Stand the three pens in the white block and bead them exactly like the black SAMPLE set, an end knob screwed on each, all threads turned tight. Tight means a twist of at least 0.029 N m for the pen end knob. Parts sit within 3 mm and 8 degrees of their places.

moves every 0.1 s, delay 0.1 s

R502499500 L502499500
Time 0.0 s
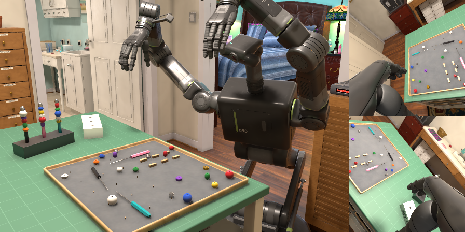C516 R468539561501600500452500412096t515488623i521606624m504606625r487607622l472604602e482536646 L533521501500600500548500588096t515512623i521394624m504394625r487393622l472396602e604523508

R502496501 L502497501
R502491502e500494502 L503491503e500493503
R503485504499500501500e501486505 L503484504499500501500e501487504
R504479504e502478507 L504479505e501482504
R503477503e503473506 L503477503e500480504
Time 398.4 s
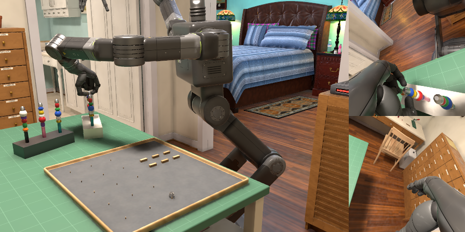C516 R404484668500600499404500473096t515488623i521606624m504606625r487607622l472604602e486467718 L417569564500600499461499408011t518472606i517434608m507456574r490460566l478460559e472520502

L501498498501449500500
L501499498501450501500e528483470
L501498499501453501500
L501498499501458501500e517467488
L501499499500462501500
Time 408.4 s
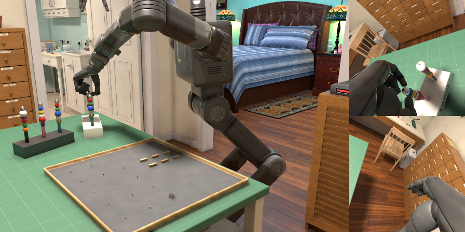C516 R404484669500600499404500473096t515488623i521606624m504606625r487607622l472604602e486467718 L418569563501600499598499478011t517472607i518435608m506457574r490460566l479461559e484491497

L502499499500453500500
L502498500500449501500e476492537
L502499500499448500500
L502499500499447500500e475498544
L503500500500447499500
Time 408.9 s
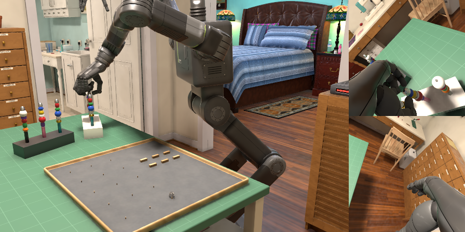C516 R404484669500600499404500473096t515488623i521606624m504606625r487607622l472604602e486467718 L418569563500600500578500563011t517472607i518435608m506457574r490460566l479461559e472488514

L503500500500448499500e480507538
L503500500500448499500
L502499501500452499500e486510531
L502500501500460499500
L502499501500474500500
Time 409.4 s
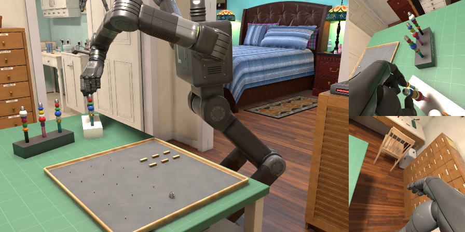C516 R404484669500600499404500473096t515488623i521606624m504606625r487607622l472604602e486467718 L419569564500600500502500600011t517472607i518435608m506457574r490460566l479461559e463493530

L502499500500488500500
hold
hold
hold
Lt500495500i500505500
hold
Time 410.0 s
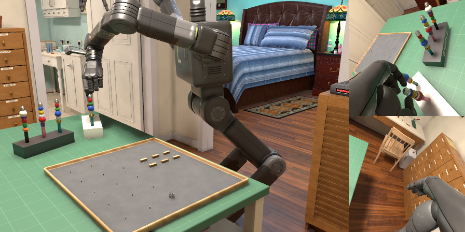C516 R404484669500600499404500473096t515488623i521606624m504606625r487607622l472604602e486467718 L419569564500600500491500600011t517472607i518435608m506457574r490460566l479461559e462494532

Li500505500
Li501505500
Lt501498500i501505500
Lt501500500i500501500
Lt500499498i500502498r500500499
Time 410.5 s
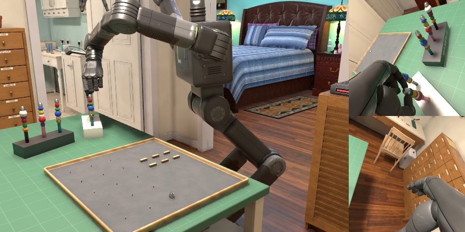C516 R404484669500600499404500473096t515488623i521606624m504606625r487607622l472604602e486467718 L419569564500600500492500600003t517467607i519441609m506457574r490460566l479461559e462494531

Lt500496497i500505497m500500497r500500497l500500497
Lt500494496i501507496l501500497
Lm500500497r500500497
Lt501493497i502507497m500500497r500500497l501499498
Lt501496499i501505499m500500497r500500497l501500498
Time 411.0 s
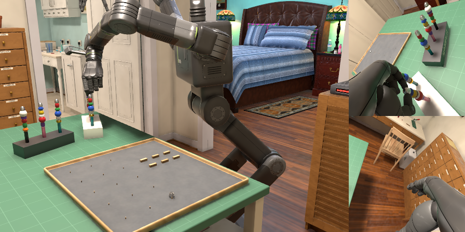C516 R404484669500600499404500473096t515488623i521606624m504606625r487607622l472604602e486467718 L419569564500600500492500600001t518466605i519443607m506457571r490460563l479461557e462494531

Lt500498500i500503500m500500497r500500497l500500498
Li500503499m500500497r500500497l500500498
Lm500500497r500499498
Lm500499498l500499499
L501500499500505500500
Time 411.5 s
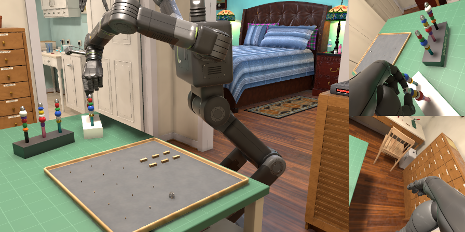C516 R404484669500600499404500473096t515488623i521606624m504606625r487607622l472604602e486467718 L419569564500600500492500600002t518466606i519442608m506457566r491460559l479460553e462494532

L501500499500516500500r499498499
L501499498500529500500
L501499498500541500500e511488478
L500499498500547500500t500497498i500504498
L500499498500550500500t500496498i500505498m500500499l500499499e517490467
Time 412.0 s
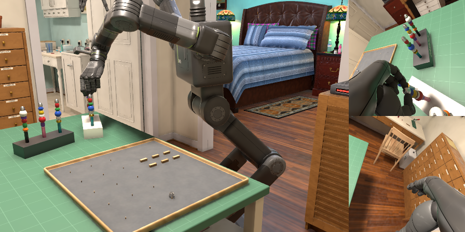C516 R404484669500600499404500473096t515488623i521606624m504606625r487607622l472604602e486467718 L419569563501600500539500592002t518466606i519442608m506456565r490458558l479459553e467490523

L500499499501550500500i501506497r500499499
L500499499501551500500t500495498m500499498r500499498l500499498e522497461
L499499499501551500500t500494497i501507496
L499499499500551500500t500493497e524505462
L500499499500549501500
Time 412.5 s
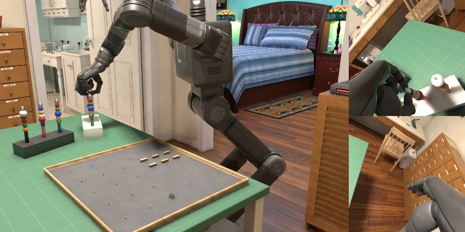C516 R404484669500600499404500473096t515488623i521606624m504606625r487607622l472604602e486467718 L418569563501600499597499524002t518466606i518443608m506455563r490457556l478458551e479490503

L500499500501543501500t500493497i501508496e519505475
L500500500501540500500e514500485
L500499500501536499500
L499499500501532500500
L499499500501531501500e502521488
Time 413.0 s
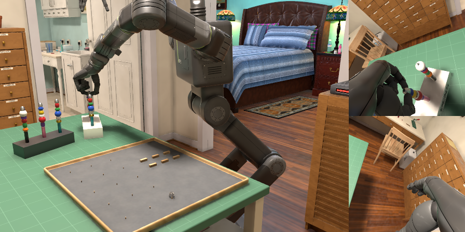C516 R404484669500600499404500473096t515488623i521606624m504606625r487607622l472604602e486467718 L418569563501600499588499452002t518466606i518443608m506455563r490457556l478458551e486492495

L500499500500532501500t500496498i501505498e500540483
L500499499500534500500t500497499i501504499
L501500499500537500500i501504498m500501501r500500501l501501501
L501500500500541500500
L501500501500545500500t499496498i501505497
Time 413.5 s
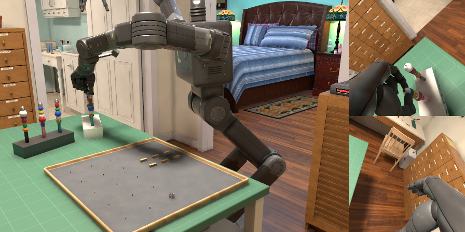C516 R404484668500600499404500473096t515488623i521606624m504606625r487607622l472604602e486467718 L417569564500600499544500410002t518466607i519443608m506455564r490457556l478459551e483511491

L501500501500549500500t499495497i501506497
L501500501500551500500t499494497m500499499r500500499l500499499e472514532
L502499501500551500500t499493497i501507497
L502499501500551500500i501508496
L503500500500545500500t500492496e477500540
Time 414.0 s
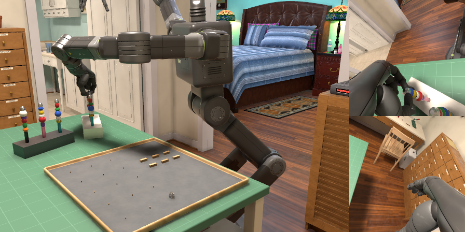C516 R404484669500600499404500473096t515488623i521606624m504606625r487607622l472604602e486467718 L417569565500600501457500410001t518466606i518443608m506455563r490457556l478458551e468519508

L503500499499536500500t500495498i501505497
L503499498499523501500i501506497
L503499497499510500500t501495498i501506497
L502499496499503500500i501506497
Lt501494497
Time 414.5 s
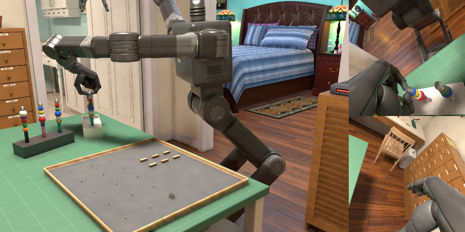C516 R404484669500600499404500473096t515488623i521606624m504606625r487607622l472604602e486467718 L418569565500600501422501438000t517464606i519445607m506455563r490457556l478458551e463518517

Lt501493497i501507496
hold
hold
hold
L501499499500500500500
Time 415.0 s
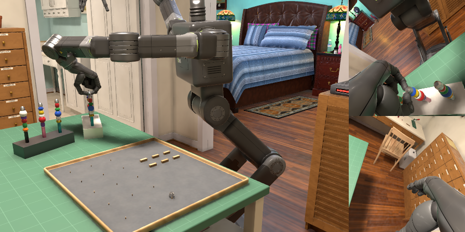C516 R404484669500600499404500473096t515488623i521606624m504606625r487607622l472604602e486467718 L418569565500600501421501438000t517464606i519445607m506455563r490457556l478458551e463518518

hold
hold
Lt502495498i501506498
hold
Lt502495498
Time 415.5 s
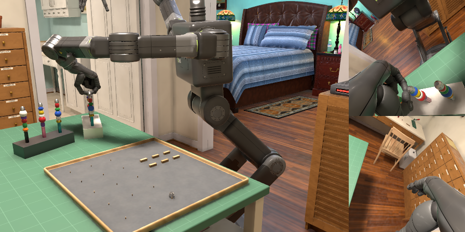C516 R404484668500600499404500473096t515488623i521606624m504606625r487607622l472604602e486467718 L418569565501600501421501439000t517460605i519449606m506455563r490457556l478458551e463518518

L501499499500500500500i501506498
Lt502494497
Li501506497
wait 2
Lt501495497i501504497
Lt501501499i500496499m500502503r500501503l500500502
Lt500509501i498487501m500501508r500501504l501503505
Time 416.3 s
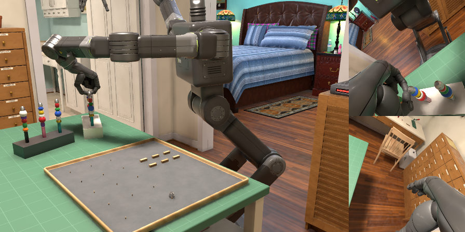C516 R404484669500600499404500473096t515488623i521606624m504606625r487607622l472604602e486467718 L418569565501600501421501439000t517460605i520450606m506455563r490457556l478458551e463518518

Lt500512502i498484502m500501509r500502508l501502507
Lt500512502m500500507
Lt500506501m500501504r500501505l500500504
Lt501501500m500500502
hold
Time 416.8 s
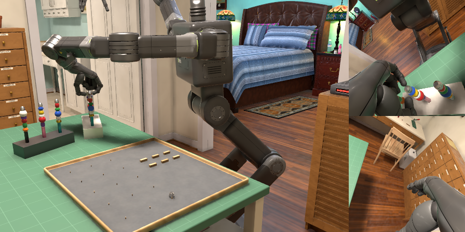C516 R404484668500600499404500473096t515488623i521606624m504606625r487607622l472604602e486467718 L418569565501600501421501439013t517473607i518433608m506457574r490460565l479461559e463518518

Lt500499500i500501500
hold
L501499499500495501500
L501499498500487501500
L502499497500477501500
L501499497500468501500e515499470
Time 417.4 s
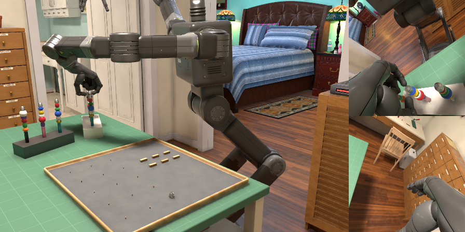C516 R404484669500600499404500473096t515488623i521606624m504606625r487607622l472604602e486467718 L418569565500600500430500429012t517472607i518434608m506457574r490460566l479461560e465519513

L501499498500463500500
L500499499500461500500
L500499499501464500500e521495471
L501499498501470501500
L501499499501480500500
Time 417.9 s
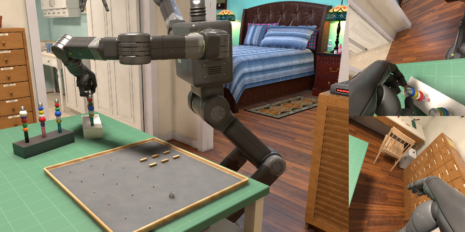C516 R404484669500600499404500473096t515488623i521606624m504606625r487607622l472604602e486467718 L417569564500600500487500401012t517472607i518434608m506457574r490460566l479461560e476517498

L501499499501491500500
hold
hold
hold
L503498498t500496500i500505500
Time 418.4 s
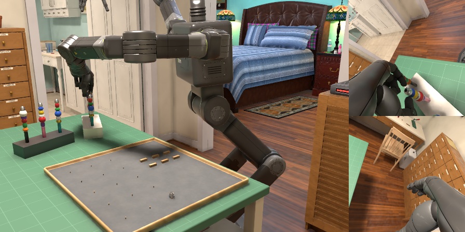C516 R404484669500600499404500473096t515488623i521606624m504606625r487607622l472604602e486467718 L417569564500600500500500400012t517472607i518434608m506457574r490460566l479461560e477517496

L505498497
Lt500496500i500506500
Li501506500
Lt500498500i501506500
Lt500498499i501506499
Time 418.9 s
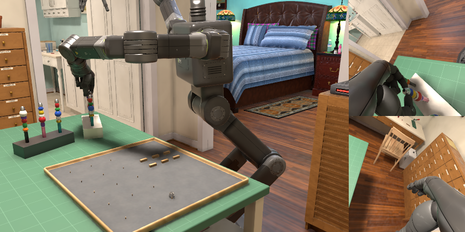C516 R404484669500600499404500473096t515488623i521606624m504606625r487607622l472604602e486467718 L418569564500600500500500400004t517468607i518442609m506457574r490460566l479461560e478517495

Lt501499498i501503498
L501499499499501500500t501495497i501505496m500500497r500500497l500500497
L501499500499508500500t501491495i501507494l501500497
L501499501500518500500t501492496i501507495m500500497r500500497
L501499501500528500500i501508497m500500497r500500497l501499498e482504522
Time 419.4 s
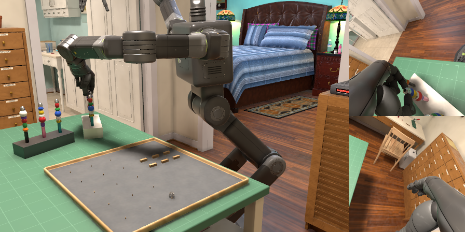C516 R404484669500600499404500473096t515488623i521606624m504606625r487607622l472604602e486467718 L418569564500600500487500401001t518466605i519444607m506456571r490460563l479461557e476518498

L500499501500535500500t500496499i501505499m500500497l500500498
L501499501500539500500t500498499i501504499m500500497r500500497l500500498
L502499501500538500500t499497499i501505498m500500497r500500497l500500498e480500534
L501499500500532500500t499496498i501506497m500500497l500499498
L501499500500524500500t499497498m500500497r500499498l500499498
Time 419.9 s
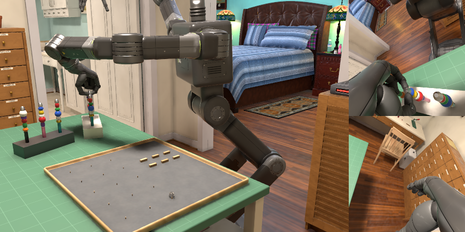C516 R404484669500600499404500473096t515488623i521606624m504606625r487607622l472604602e486467718 L418569565500600500434500425001t519466606i519443608m506456567r490460559l479460554e467519511

L501500500500514500500i501505497l500499498
L501499499m500499498
Lr499499499l500499499
hold
L501499499500501500500
L502499499500507500500
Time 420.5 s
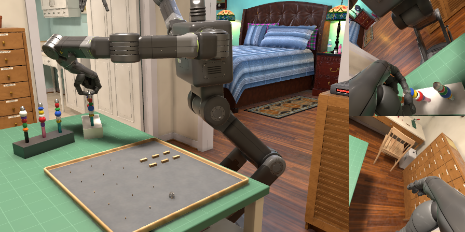C516 R404484668500600499404500473096t515488623i521606624m504606625r487607622l472604602e486467718 L418569565500600501422500437002t519466606i519443608m506455563r490458557l478458551e463519517

L502499500500514501500
L502499500500522501500
L502499499500527500500e492495523
L502499499499525500500
L502499499499519500500e495493516
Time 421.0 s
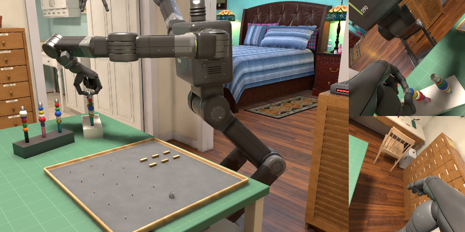C516 R404484669500600499404500473096t515488623i521606624m504606625r487607622l472604602e486467718 L418569565500600501407500463002t519466606i519443608m506455563r490458557l478458551e461518523

L502499499500511500500
hold
L501499499
hold
Lt499498499i501504498r500499500
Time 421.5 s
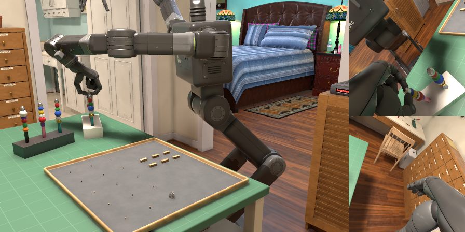C516 R404484668500600499404500473096t515488623i521606624m504606625r487607622l472604602e486467718 L418569565500600500402500480002t519466606i519443608m506455563r490458557l478458551e459516527

Lt499499500i500501500
Lt500501500i500499500r500501500
Lt500501500i500499500r500501500
Lt500502500i500498500
Lt500503500i500498499
Lt500506500i499493499m500500502r500500501l500501501
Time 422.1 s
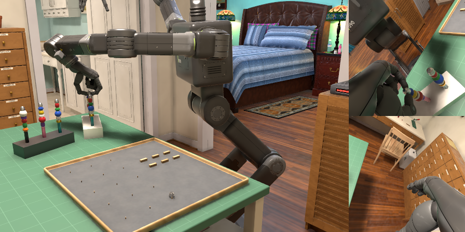C516 R404484669500600499404500473096t515488623i521606624m504606625r487607622l472604602e486467718 L418569565500600500402500480005t519468606i518440609m506455563r490459557l478458551e459516527

Lt499504500m500501505r500500502l500500503
Lt499501500i499496500m500502507r500501506l500502505
Lm500501507l500501503
Lm500500505r500500503l501502504
Lm500499503r500500502
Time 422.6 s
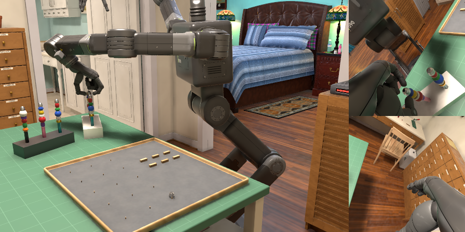C516 R404484669500600499404500473096t515488623i521606624m504606625r487607622l472604602e486467718 L418569565500600500402500480011t518472606i517434608m506457570r490460562l478460556e459516527

L501499499500499500500m500499502r500500502l501501503
L501499499500491500500r500500502
L501499499500482500500r500500502
L501499499500472500500e507500479
L501499499500466500500
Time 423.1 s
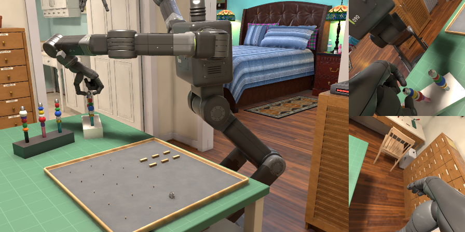C516 R404484669500600499404500473096t515488623i521606624m504606625r487607622l472604602e486467718 L418569565500600500407500463011t518472606i517434608m506456574r490460565l479461559e461517523

L500499498500469500500
L501499499501476500500
L501499500501487501500
hold
L501499499500499500500
